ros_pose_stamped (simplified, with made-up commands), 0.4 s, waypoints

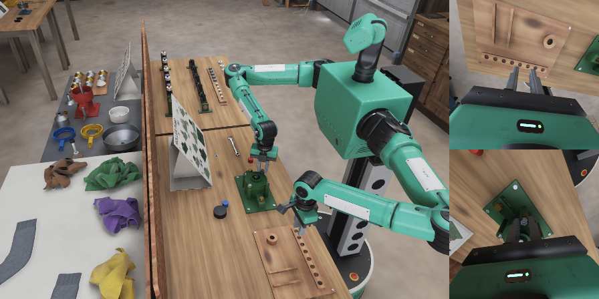R 410 -20 103, -1 0 -100, -89 46 0, 20. L 403 358 157, -1 0 -100, 5 -100 0, 24. Base. Camera 818 1016 1083, -17 -76 -62, -98 22 1
right_pose: {position: {x: 0.4101, y: -0.0197, z: 0.1026}, orientation: {x: 0.520, y: -0.854, z: -0.001, w: 0.002}}
right_gripper: {position: 0.0200}
left_pose: {position: {x: 0.4025, y: 0.3575, z: 0.1571}, orientation: {x: 1.000, y: 0.026, z: -0.003, w: 0.001}}
left_gripper: {position: 0.0240}
base: {forward: 0.0000, left: 0.0000, turn_left: 0.000}

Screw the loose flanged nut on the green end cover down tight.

right_pose: {position: {x: 0.4102, y: -0.0201, z: 0.1029}, orientation: {x: 0.519, y: -0.855, z: -0.001, w: 0.002}}
right_gripper: {position: 0.0000}
left_pose: {position: {x: 0.4023, y: 0.3574, z: 0.1573}, orientation: {x: 1.000, y: 0.025, z: -0.003, w: -0.002}}
base: {forward: 0.0001, left: 0.0005, turn_left: 0.000}
